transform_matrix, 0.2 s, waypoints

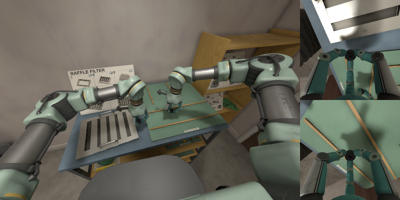R 496 -227 949, 0 0 -100, 42 -91 0, 22, tips 0 -19 146, 16 9 146, -16 9 147. L 454 -17 949, 0 0 -100, 89 45 0, 21, tips 0 20 146, 16 -9 146, -16 -8 146. Base. Camera 111 -17 1431, 72 -13 -69, -18 -98 0
right matrix: 0.907 0.422 -0.002 0.496 0.422 -0.907 -0.003 -0.227 -0.003 0.002 -1.000 0.949; gripper: 0.022; thumb: 0.000 -0.019 0.146; index: 0.016 0.009 0.146; middle: -0.016 0.009 0.147
left matrix: -0.454 0.891 0.000 0.454 0.891 0.454 -0.002 -0.017 -0.002 -0.001 -1.000 0.949; gripper: 0.021; thumb: 0.000 0.020 0.146; index: 0.016 -0.009 0.146; middle: -0.016 -0.008 0.146
base: 0.000 0.000 0.000

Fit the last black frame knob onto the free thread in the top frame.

right matrix: 0.907 0.422 0.000 0.495 0.422 -0.907 -0.002 -0.228 -0.001 0.002 -1.000 0.950; gripper: 0.007; thumb: 0.000 -0.010 0.142; index: 0.004 0.001 0.139; middle: -0.004 0.003 0.141
left matrix: -0.454 0.891 0.000 0.453 0.891 0.454 -0.002 -0.018 -0.002 -0.001 -1.000 0.950; gripper: 0.007; thumb: 0.000 0.011 0.142; index: 0.006 -0.003 0.141; middle: -0.006 -0.002 0.141
base: 0.000 0.055 0.044
